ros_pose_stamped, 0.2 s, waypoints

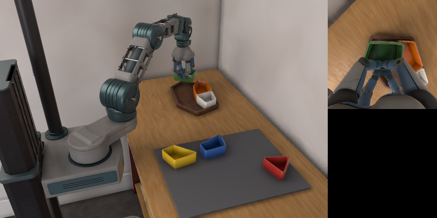R 558 458 103, 4 4 -100, 17 -98 -4, 4, tips 0 -11 156, 11 0 157, 0 12 156, -12 0 156. Base. Camera 108 -991 834, 20 83 -52, 97 -25 -4
pose: {position: {x: 0.5580, y: 0.4581, z: 0.1031}, orientation: {x: -0.996, y: -0.086, z: -0.020, w: 0.020}}
gripper: {position: 0.0045}
thumb: {thumb_x: 0.0000, thumb_y: -0.0112, thumb_z: 0.1556}
index: {index_x: 0.0112, index_y: 0.0000, index_z: 0.1565}
middle: {middle_x: 0.0000, middle_y: 0.0123, middle_z: 0.1564}
ring: {ring_x: -0.0123, ring_y: 0.0000, ring_z: 0.1561}
base: {forward: 0.0000, left: 0.0000, turn_left: 0.000}

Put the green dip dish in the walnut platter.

pose: {position: {x: 0.5580, y: 0.4579, z: 0.1039}, orientation: {x: -0.996, y: -0.086, z: -0.021, w: 0.024}}
gripper: {position: 0.0000}
thumb: {thumb_x: 0.0010, thumb_y: 0.0128, thumb_z: 0.1397}
index: {index_x: -0.0228, index_y: 0.0000, index_z: 0.1295}
middle: {middle_x: 0.0020, middle_y: -0.0257, middle_z: 0.1255}
ring: {ring_x: 0.0237, ring_y: 0.0000, ring_z: 0.1272}
base: {forward: 0.0001, left: 0.0000, turn_left: 0.000}
